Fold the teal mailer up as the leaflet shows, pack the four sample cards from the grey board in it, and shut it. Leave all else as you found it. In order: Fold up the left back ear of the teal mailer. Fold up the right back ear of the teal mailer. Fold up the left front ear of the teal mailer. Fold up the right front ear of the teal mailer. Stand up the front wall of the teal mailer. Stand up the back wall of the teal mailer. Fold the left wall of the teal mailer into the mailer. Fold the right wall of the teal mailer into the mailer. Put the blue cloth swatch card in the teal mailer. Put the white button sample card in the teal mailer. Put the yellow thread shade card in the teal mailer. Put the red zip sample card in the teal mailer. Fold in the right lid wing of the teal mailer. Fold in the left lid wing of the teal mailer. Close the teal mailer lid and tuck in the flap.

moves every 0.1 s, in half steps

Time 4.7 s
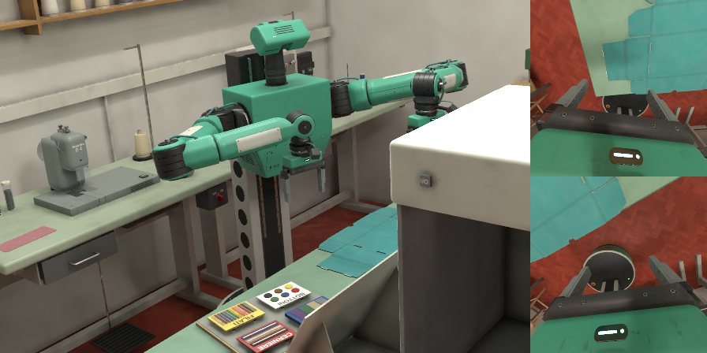C519 R514680733500600500416500446110e423638711 L610667761500600501415501447110e648625844

R499498501 L499498501
B501496504
B502485513
B505471524
B508459534
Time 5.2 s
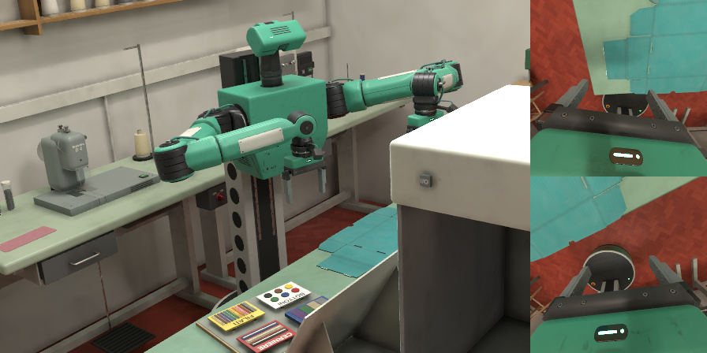C519 R514680728500600500419500442110e424638704 L608667762500600501419500442110e643625846

B510450542
B511444546
B511443547
B510447545
B509454540
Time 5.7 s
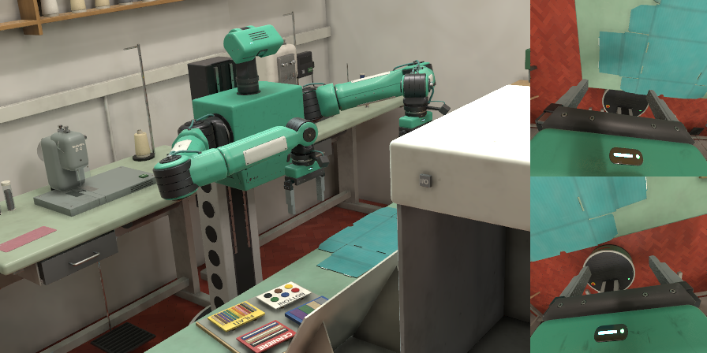C519 R514681711500600501430501429110e430638673 L601667760500600501430501429110e621625850

B507463531
B504476520
B502490509
hold
hold
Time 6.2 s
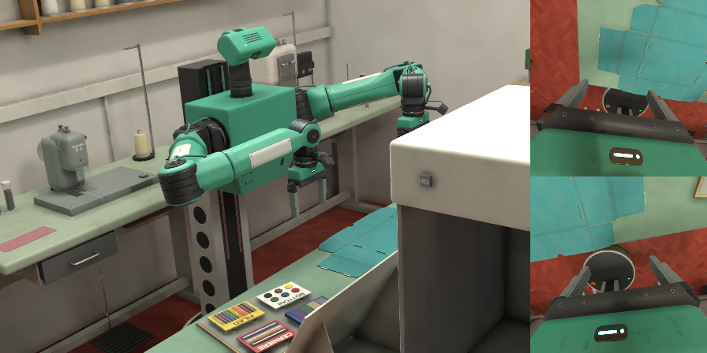C519 R515680707500600500434500425110e435638661 L600667761500600501433500425110e613625851

hold
hold
L497498500
hold
hold
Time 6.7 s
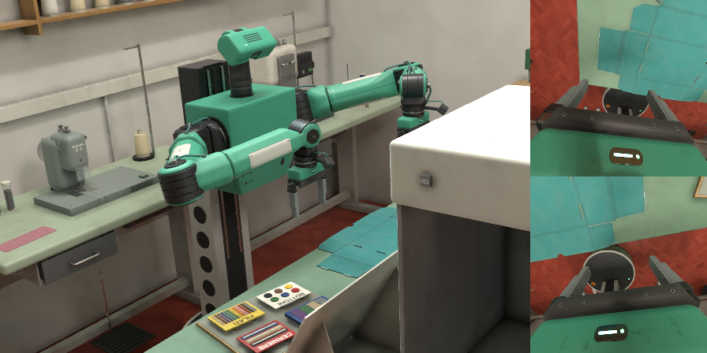C519 R515680707500600501434500425110e434638661 L600667760500600501433501425110e613625851

hold
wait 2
R500498503
R503498508504502499500
R507500515508506497500
R511500520510510496500e507496501
